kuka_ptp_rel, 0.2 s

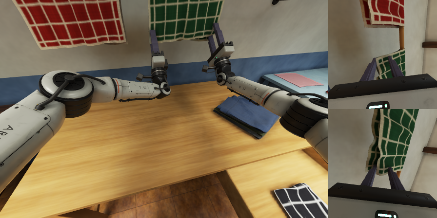R joints 81 26 -88 43 -88 -46 82, 823 -247 1211, 77 16 62, -60 -13 79, 43. L joints 94 -2 -122 54 -22 -85 35, 750 51 1192, 77 16 61, -60 -13 79, 43. Torso joints 311. Base. Head 0 42. Camera 154 0 1287, 74 0 -67, 0 -100 0

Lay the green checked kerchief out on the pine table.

R: PTP_REL {A1 -0.10, A2 -0.44, A3 -0.18, A4 -0.88, A5 -0.34, A6 -0.21, A7 0.64}
R: GRIP(33.1)
L: PTP_REL {A1 -0.66, A2 -0.54, A3 -0.23, A4 -1.46, A5 -0.52, A6 0.15, A7 0.67}
L: GRIP(32.0)
